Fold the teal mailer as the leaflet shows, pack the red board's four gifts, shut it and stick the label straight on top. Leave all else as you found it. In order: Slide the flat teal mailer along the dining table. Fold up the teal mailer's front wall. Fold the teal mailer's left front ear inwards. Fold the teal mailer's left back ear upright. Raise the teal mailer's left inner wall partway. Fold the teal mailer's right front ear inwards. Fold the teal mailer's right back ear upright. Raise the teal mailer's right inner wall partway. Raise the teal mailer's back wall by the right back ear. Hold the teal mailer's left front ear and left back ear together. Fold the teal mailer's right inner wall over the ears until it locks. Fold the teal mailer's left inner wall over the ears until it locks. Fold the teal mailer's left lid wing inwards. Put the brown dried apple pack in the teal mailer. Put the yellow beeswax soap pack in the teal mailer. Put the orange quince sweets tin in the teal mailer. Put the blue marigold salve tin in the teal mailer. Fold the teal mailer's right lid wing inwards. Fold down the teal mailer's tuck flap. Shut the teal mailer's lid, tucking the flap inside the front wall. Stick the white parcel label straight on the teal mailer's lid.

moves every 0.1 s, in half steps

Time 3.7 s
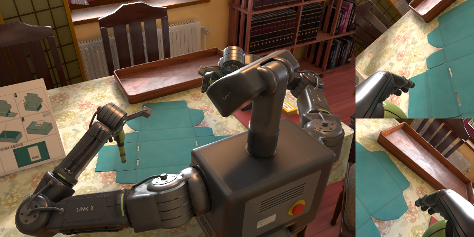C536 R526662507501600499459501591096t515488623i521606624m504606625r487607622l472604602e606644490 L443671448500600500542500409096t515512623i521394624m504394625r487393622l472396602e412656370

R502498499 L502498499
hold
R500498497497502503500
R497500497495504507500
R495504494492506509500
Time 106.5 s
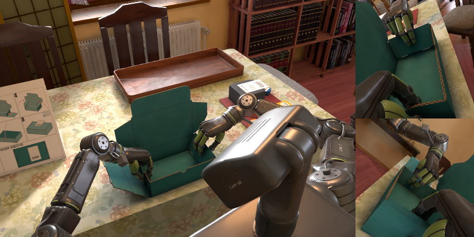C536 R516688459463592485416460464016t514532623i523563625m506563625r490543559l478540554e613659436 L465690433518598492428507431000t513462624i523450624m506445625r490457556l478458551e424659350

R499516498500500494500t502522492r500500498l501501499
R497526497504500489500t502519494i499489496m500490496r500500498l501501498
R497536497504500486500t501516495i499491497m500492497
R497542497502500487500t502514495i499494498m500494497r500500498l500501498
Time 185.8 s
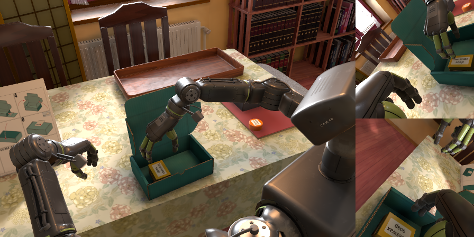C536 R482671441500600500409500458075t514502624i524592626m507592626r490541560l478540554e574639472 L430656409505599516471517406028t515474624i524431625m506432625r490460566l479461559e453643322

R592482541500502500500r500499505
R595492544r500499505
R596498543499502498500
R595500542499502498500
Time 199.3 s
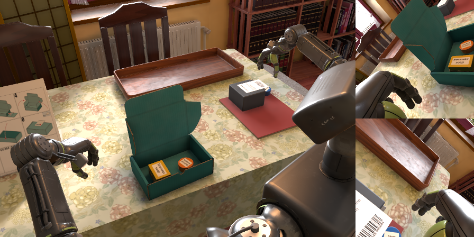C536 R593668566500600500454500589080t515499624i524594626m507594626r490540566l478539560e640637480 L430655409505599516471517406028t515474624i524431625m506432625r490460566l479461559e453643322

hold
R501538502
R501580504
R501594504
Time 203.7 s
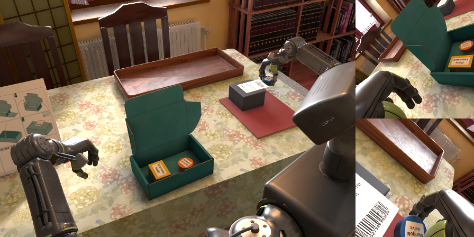C536 R595680568500600500454500589047t515514624i524576625m506576626r490542556l478542551e641641480 L430655409505599516471517406028t515474624i524431625m506432625r490460566l479461559e453644322

R491414463500486500500
R466444434500476500500
R452472415500470500500
R444492406499464498500
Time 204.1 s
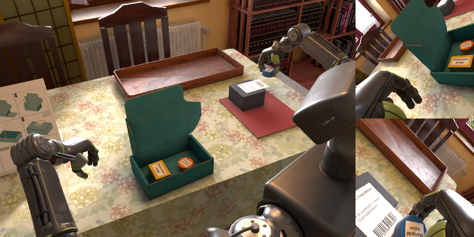C536 R590664556500600501441499580047t515514624i524576625m506576626r490542556l478542551e647638478 L430655409505599516471517406028t515474624i524431625m506432625r490460566l479461559e453644322

R440504404499462498500
R437504404500460500500e519504488
R440504404498460501500e513498491
R440502404498460501500
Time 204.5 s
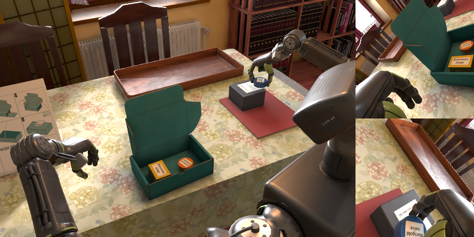C536 R577665535501600501420500560047t515514624i524576625m506576626r490542556l478542551e652639476 L430655409505599516471517406028t515474624i524431625m506432625r490460566l479461559e453644322

R440504404498462501500
R438504402497462500500
R440502404499462498500
R441502405500460500500m500492498r499501500
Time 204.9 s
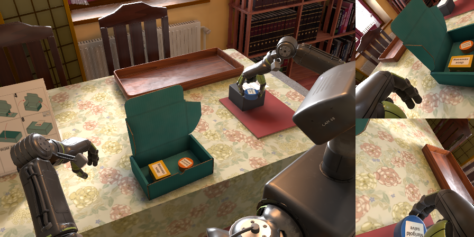C536 R563666515501600501406500535047t515514624i524576625m506576626r490542556l478542551e650640476 L430655409505599516471517406028t515474624i524431625m506432625r490460566l479461559e453644323

R440502404498460501500
R439502407498462501500e468500515
R439502407500462500500e465498515
R441502405500462500500
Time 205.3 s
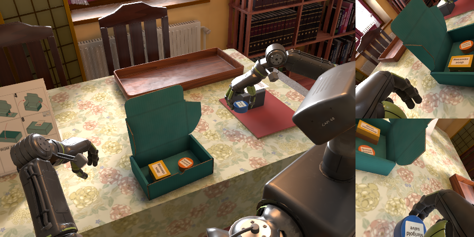C536 R550667494500600501400500506047t515513624i524576625m506576625r489543556l478542551e644640479 L430655409505599516471517406028t515474624i524431625m506432625r490460566l479461559e453644323

R441504405499462498500
R441504405497462500500
R439504407498462501500
R438502411500464500500
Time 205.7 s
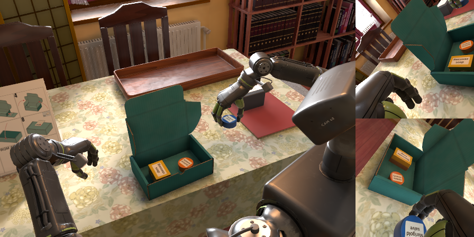C536 R536668474501600501403501477047t515513624i524576625m506576625r489543556l478542551e630642483 L430655409505599516471517406028t515474624i524431625m506432625r490460566l479461559e453644323

R429502419500470500500e410496510
R418504428498478501500e406492505
R409504442498486501500
R404506454
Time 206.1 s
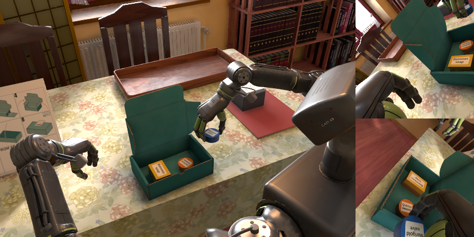C536 R521669460501600500408501461047t515513624i524576625m506576625r489543556l478542551e610641484 L430656409505599516471517406028t515474624i524431625m506432625r490460566l479461559e453644323

R403512460501496502500
R413532465
R442562476
R474584491500500503500
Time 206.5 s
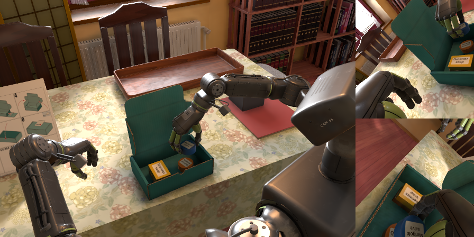C536 R501675451501600501409501458047t515513624i524576625m506576625r489543556l478542551e592644480 L430656409505599516471517406028t515474624i524431625m506432625r490460566l479461559e453644323

R494578500e503538497
R503556503
R504528502
hold
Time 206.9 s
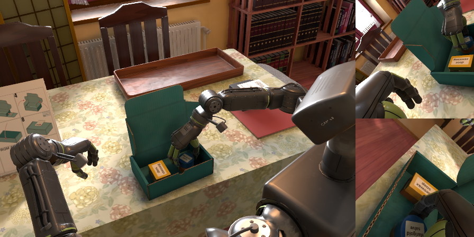C536 R499690451500600501409500458047t515513624i524576625m506576625r489543556l478542551e592650480 L430655409505599516471517406028t515474624i524431625m506432625r490460566l479461559e453643322

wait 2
Rt501509499i500497500m500494498
Rt500503500i500499500m500498500
Rt500499500i500501500m500501500
Rt500497500i500503500m500503500
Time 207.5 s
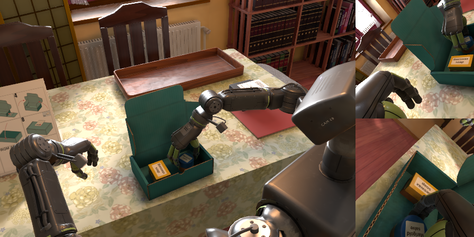C536 R499690451500600501409500458049t515512624i524576625m506576625r489543556l478542551e592650480 L430656409505599516471517406028t515474624i524431625m506432625r490460566l479461559e453643322

Rt500495500i500505500m500505500
Ri500507500m500508500r500498503l501498503
Rt500499500i500505500m500506500r500499503l501497504
Rt500501500m500503500r500498506l500499504
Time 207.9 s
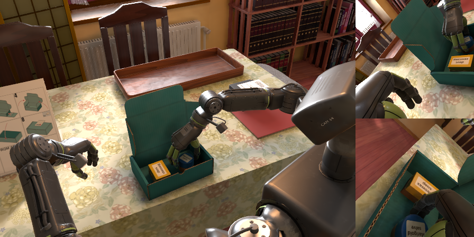C536 R499690451500600501409501458059t515508624i524582625m506582625r490542558l478541552e592650480 L430655409505599516471517406028t515474624i524431625m506432625r490460566l479461559e453643322

Rt500502500l500499502
Rl500500502
R503494500r500500502
R502470499r500500502l501500502
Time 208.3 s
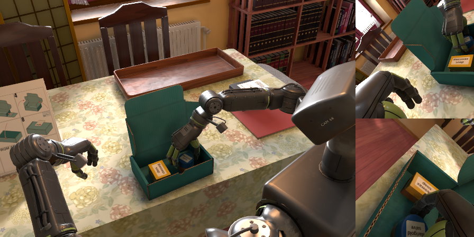C536 R499690451500600501409501458059t515510624i524583625m507584625r490541562l478540556e592650480 L430655409505599516471517406028t515474624i524431625m506432625r490460566l479461559e453643322

R503440500t500506500i500494500m500494500r500500504l501499504
R508414501t500512500i500488500m500488500
R518404505500502500500t500512500i500488500m500488500 L510500502500498500500t500506500i500494500m500494500
R548422519498510504500t500511500i500493500m500490500 L544512514498490501500
